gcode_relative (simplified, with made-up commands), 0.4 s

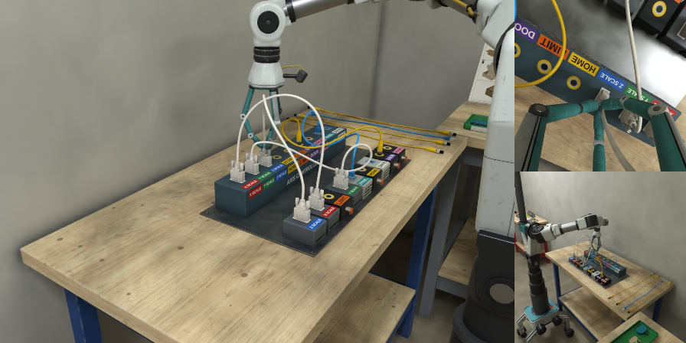R 575 -195 126, 0 1 -100, 0 100 1, 4, tips 0 -10 200, 8 2 198, -7 2 198. Base. Camera -17 684 532, 52 -75 -41, -82 -57 0

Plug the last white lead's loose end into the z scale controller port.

G91 G1 X0.9 Y0.8 Z4.2 A0.0 B0.0 C0.0 S24.8
M100 (thumb) 0.0 -8.8 -0.1
M100 (index) 9.6 8.3 2.1
M100 (middle) -11.3 9.0 2.9
